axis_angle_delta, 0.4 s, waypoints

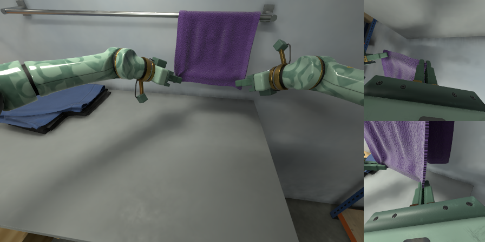R 759 -111 979, 63 61 -49, 66 -75 -7, 3. L 759 106 976, 63 -60 -49, 66 75 -7, 4. Base. Head 8 40. Camera 209 12 1252, 76 11 -64, 14 -99 0

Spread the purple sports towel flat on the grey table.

right position: -1.0 0.0 0.2; rotation: 0.03 0.99 -0.12 1.1; gripper: 0.0
left position: -1.0 0.0 0.2; rotation: -0.11 0.93 -0.34 1.6; gripper: 0.0
base: 0.0 0.0 0.0
